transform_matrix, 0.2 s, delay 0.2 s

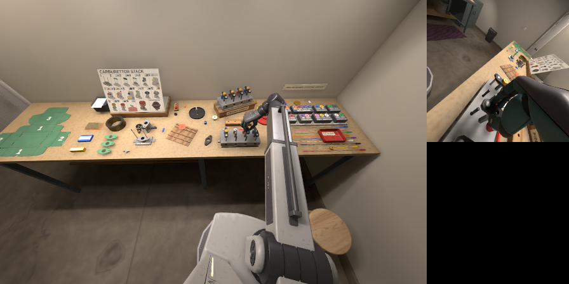R 649 192 989, -1 1 -100, -38 93 1, 19, tips 15 30 122, 24 64 123, 6 64 123, -8 29 65, -17 31 56. Base. Camera 22 196 1678, 54 19 -82, 34 -94 0
matrix: -0.926 -0.378 -0.013 0.649 -0.378 0.926 0.010 0.192 0.009 0.014 -1.000 0.989; gripper: 0.019; thumb: 0.015 0.030 0.122; index: 0.024 0.064 0.123; middle: 0.006 0.064 0.123; ring: -0.008 0.029 0.065; little: -0.017 0.031 0.056
base: 0.000 0.000 0.000

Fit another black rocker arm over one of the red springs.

matrix: -0.921 -0.390 -0.013 0.649 -0.390 0.921 0.009 0.191 0.008 0.013 -1.000 0.985; gripper: 0.004; thumb: 0.017 0.046 0.116; index: 0.023 0.055 0.121; middle: 0.006 0.057 0.120; ring: -0.008 0.029 0.063; little: -0.016 0.030 0.057
